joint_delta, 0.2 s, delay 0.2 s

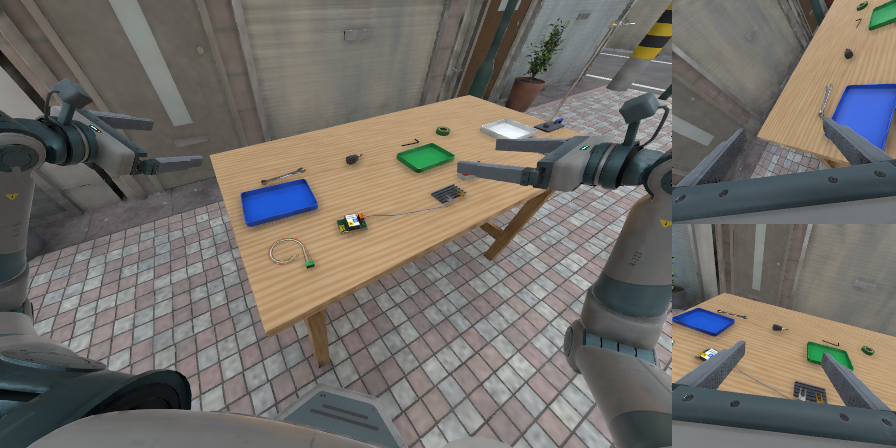R joints 42 29 2 126 -112 89 -4, 634 -203 228, 66 66 -36, 72 -69 7, 128. L joints 11 62 33 138 -118 88 0, 530 490 234, 89 0 -45, -22 -87 -44, 128. Torso joints 603. Camera 132 18 478, 67 15 -72, 21 -98 0

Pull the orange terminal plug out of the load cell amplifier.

R504498488484518500474481 L508501478507511495510490
